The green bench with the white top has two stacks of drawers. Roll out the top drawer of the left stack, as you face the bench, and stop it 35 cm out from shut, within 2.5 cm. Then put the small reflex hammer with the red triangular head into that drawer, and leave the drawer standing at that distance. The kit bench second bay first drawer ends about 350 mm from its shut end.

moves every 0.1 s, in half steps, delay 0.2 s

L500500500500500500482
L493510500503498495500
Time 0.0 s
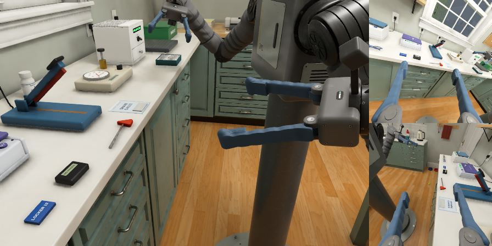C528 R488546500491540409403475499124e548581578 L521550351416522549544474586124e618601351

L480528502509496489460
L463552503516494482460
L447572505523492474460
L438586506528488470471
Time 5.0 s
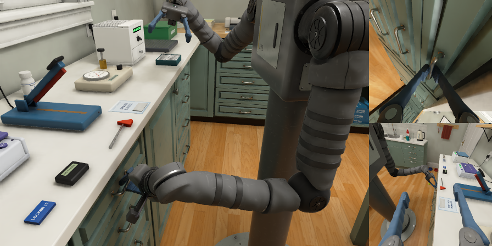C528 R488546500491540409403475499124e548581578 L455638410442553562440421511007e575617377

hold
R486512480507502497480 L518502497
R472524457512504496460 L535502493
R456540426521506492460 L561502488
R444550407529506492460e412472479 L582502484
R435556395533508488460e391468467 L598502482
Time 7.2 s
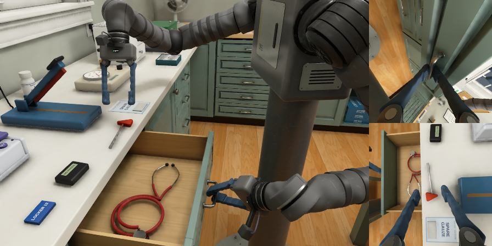C528 R451585438498592460400501508061e490558531 L521638397441552562440420511007e638597379

L592502483
L577502486
L560502490
L541502494
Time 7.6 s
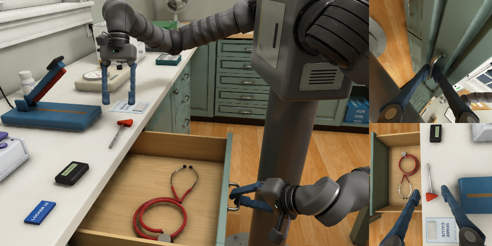C528 R451585438497592460400500508061e490559531 L536638394441552562440420511007e650585381

L525502497
hold
hold
R498520492500500500485 L507502500499502497514
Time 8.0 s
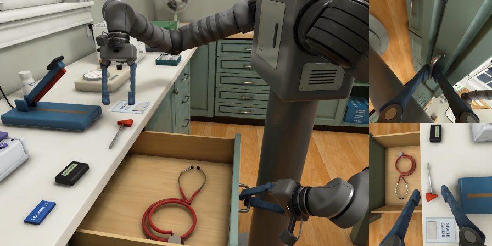C528 R451585438497592460400500508061e490559531 L541638393441552562440421511007e654580382

R496540484500502500470 L502500501
R495564474 L500500500
R495572469500502500467e508528484
R497570470e507524485
R497560475499502502500 L501498498500500500505
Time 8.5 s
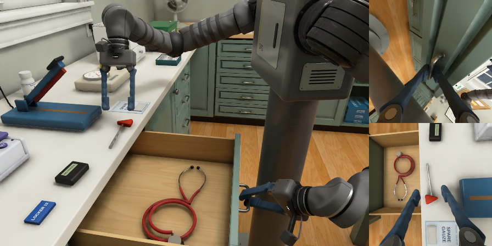C528 R451590436497592460400501508061e491561529 L541638393442553562440421511007e654580382

R498550480 L510488487
R497540482 L520476475500500500509
R498528487 L538462457e525462490
R500516493 L549454446500500500518e527460502
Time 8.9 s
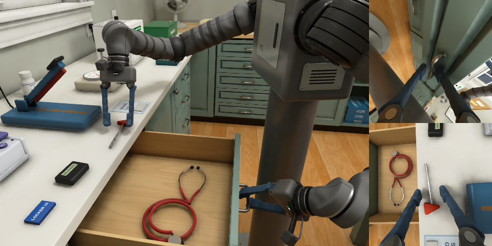C528 R450602431497592460400500509029e492566526 L542637393442553562439421511030e655579381

L556446438e522470525
R500502500500500500490 L560444436502500501511e513484541
R500502500500500500472 L552452445e504496540
L540462457e499504532
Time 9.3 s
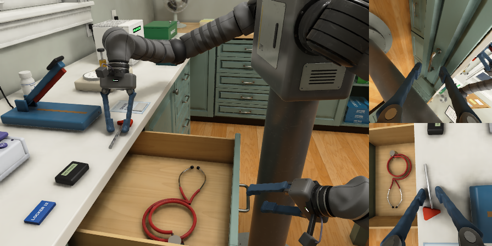C528 R450604430496592460400500509028e493567525 L550629383443554562439422512056e659573383

L523478474e497506520
hold
hold
hold
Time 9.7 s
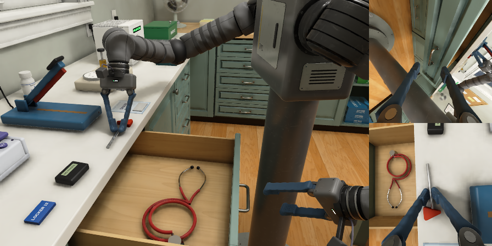C528 R450604430496592460400500509006e493567525 L557623377442553562439421511060e659574387

L500500500
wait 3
R500478500
R503456499
R514430497502504501500
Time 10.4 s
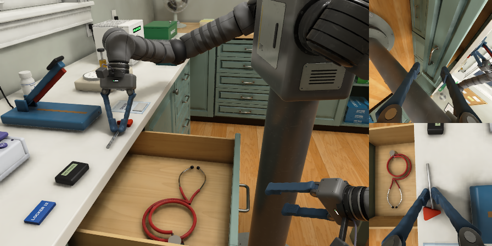C528 R450604430496592460400500509006e492567526 L557623376442553562439421511060e659574387

R530424493503508499500
R560438485500516500500
R588462479500522500500e498488508
R609490475498526499500e500494512
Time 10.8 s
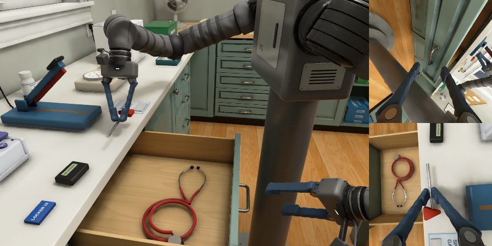C528 R454592429494592461401500514006e490561526 L557623376442553562439421511060e659574387

R614510474501528498500e498490508
R607540474499526497500e499492506
R592566479499524497500e502502504
R562590486499516497500e505510510
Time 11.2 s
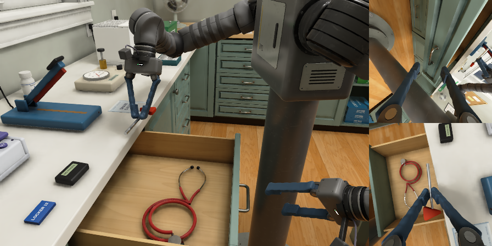C528 R470592425488592462404499527006e490561527 L557623376443553562439421511060e659574387

R533602492e514526511
R514594497
R505576499
R502546501
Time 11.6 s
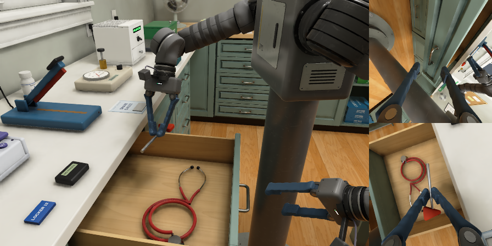C528 R480606423486592463407500536006e491562528 L557623376442553562439421511060e659574387

hold
hold
hold
hold
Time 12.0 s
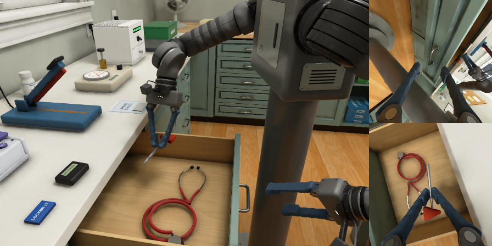C528 R480614423486592463407500536006e493567529 L557623376442553562439421511060e659574387

R500522500
R500546500
R500580500
R500602500
R500614500
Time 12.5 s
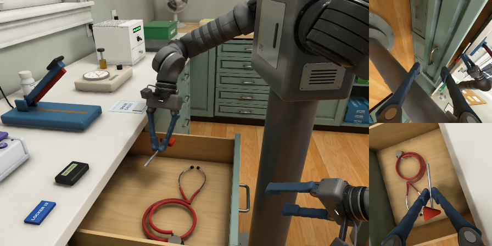C528 R480621423486592463407500536006e495570529 L557623376442553562439421511060e659574387

R500614500
R500598500
R500576500
R500556500
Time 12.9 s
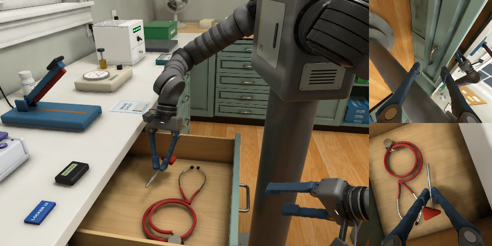C528 R480637423486592463406500535006e499577529 L557623376442553562439421511060e659574387

R500540500
R500524500
hold
hold
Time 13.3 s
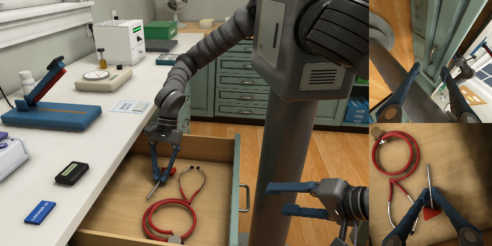C528 R480647423486592463406500535006e503583529 L557623376442553562439421511060e659574387

hold
R500500500500500500520
hold
hold
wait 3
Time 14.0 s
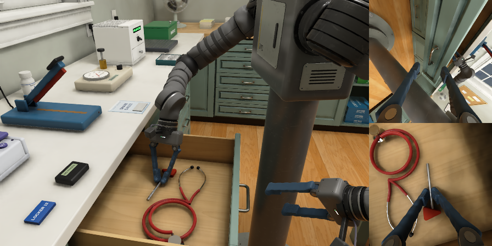C528 R480648423486592463406500535008e504583529 L557623376442553562439421511060e659574387

R497498501500500500503
R499480502
R499458502500500500504
R500430500
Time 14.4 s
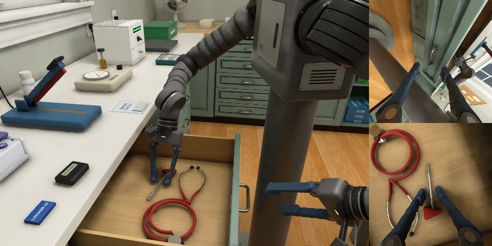C528 R480647423486592463406500535029e503582529 L557623376442553562439421511060e659574387

R502410501500500500509
R501396505
R504388509500500500512e469448509
R505384515e469444512
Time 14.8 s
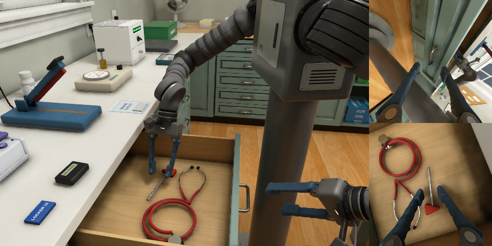C528 R480638423486592463407500536042e500578530 L557623376442553562439421511060e659574387

R508380517501500498511e469440512
R509382520
R509384520501500498505
R507404519
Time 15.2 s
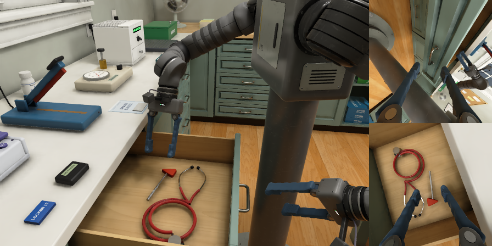C528 R481616425485592462407500536065e494566532 L557623376442553562439421511060e659574387

R505426515
R505456508
hold
hold
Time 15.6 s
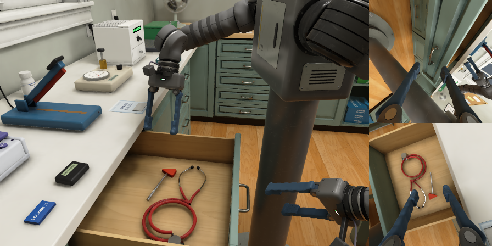C528 R482602428486592463407500536070e491559534 L557623376442553562439421511060e659574387

hold
hold
hold
hold
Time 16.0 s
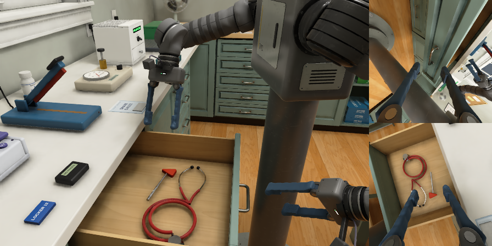C528 R483599428486592463407500536070e490557534 L557623376442553562439421511060e659574387

hold
hold
hold
hold
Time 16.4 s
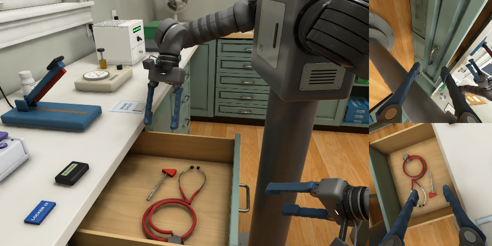C528 R483599428486592463407500536070e490557534 L557623376442553562439421511060e659574387

hold
hold
hold
hold
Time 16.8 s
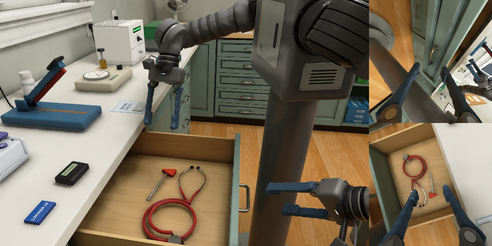C528 R483599428486592463407500536070e490557534 L557623376442553562439421511060e659574387

done
